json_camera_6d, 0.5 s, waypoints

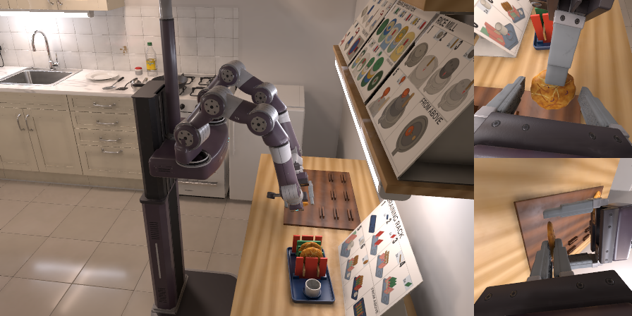R 247 181 1559, 28 30 91, -8 -94 34, 10. L 253 185 1588, 6 94 -33, -96 15 24, 94. Base. Camera 998, 0 -89 -46
{"right": {"position": [0.247, 0.181, 1.559], "rotation": [-0.957, 0.166, 0.238, -0.080, -0.939, 0.335], "gripper": 0.010}, "left": {"position": [0.253, 0.185, 1.588], "rotation": [-0.278, -0.301, -0.912, -0.958, 0.149, 0.243], "gripper": 0.094}, "base": [0.000, 0.000, 0.000]}

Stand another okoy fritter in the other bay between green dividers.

{"right": {"position": [0.243, 0.178, 1.541], "rotation": [-0.959, 0.162, 0.234, -0.072, -0.934, 0.350], "gripper": 0.009}, "left": {"position": [0.258, 0.166, 1.610], "rotation": [-0.281, -0.293, -0.914, -0.958, 0.148, 0.247], "gripper": 0.094}, "base": [0.000, 0.000, 0.000]}
